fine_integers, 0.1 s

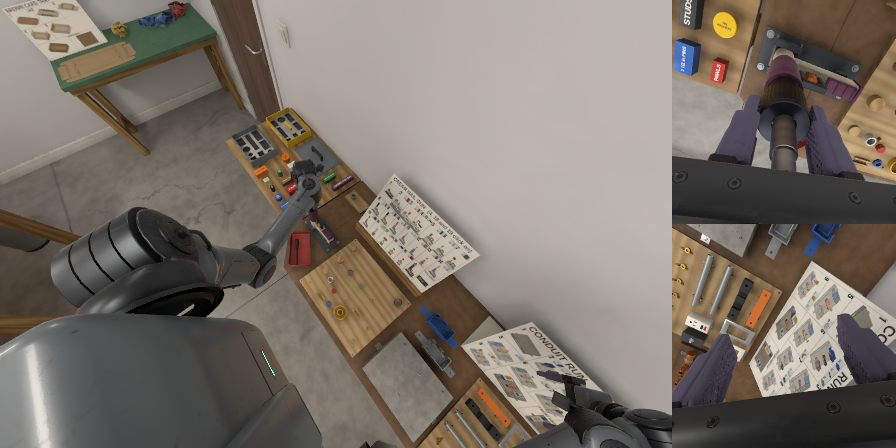R 511 -392 389, 0 0 -100, 74 67 0, 94. L 383 486 230, 0 0 -100, 20 -98 0, 43. Base. Camera 195 48 1054, 24 33 -91, 81 -59 0
51052,-39181,38917,12723,28722,57,9400,38313,48597,23031,31229,3141,-67,4294,0,0,0

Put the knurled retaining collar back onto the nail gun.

51073,-39162,38924,12724,28723,58,9400,38281,48567,23002,31456,-4,20,3396,-7,15,0
